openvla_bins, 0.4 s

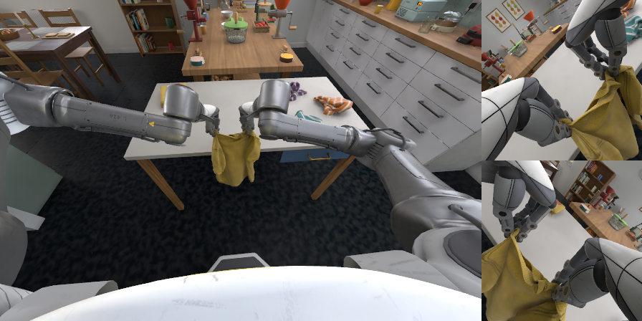R 24 -121 634, -1 56 83, -42 -75 50, 1, tips 17 40 136, 25 56 136, 7 57 137, -11 51 132. L -105 -110 626, -1 56 83, -26 80 -54, 0, tips 17 -44 135, 27 -58 137, 6 -48 133, -11 -51 132. Base. Camera 1410, 0 -60 -80

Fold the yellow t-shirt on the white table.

126 140 174 112 130 126 0 128 128 128 128 128 128 128 128 128 128 128 128 126 140 174 113 129 128 0 128 128 128 128 128 128 128 128 128 128 128 128 128 128 128
